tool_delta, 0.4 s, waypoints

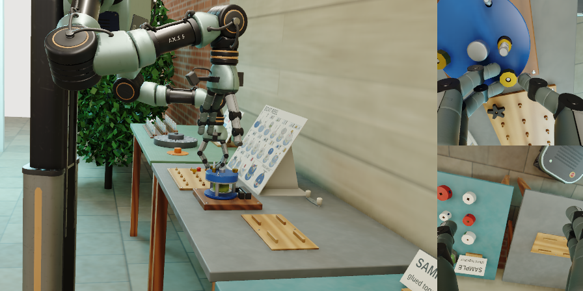R 17 170 1106, 3 100 0, -47 1 88, 126, tips 0 -75 146, 12 74 147, -12 74 147. L 7 394 1813, 0 100 0, -100 0 4, 18, tips 0 18 145, 12 -20 147, -12 -15 145. Base. Camera 519, 1 18 98, 100 -7 0

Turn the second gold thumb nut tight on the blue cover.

R500500500t500500500i500500500m500500500 L502500500500500428501t500499500i500500500m500500500 B500500500
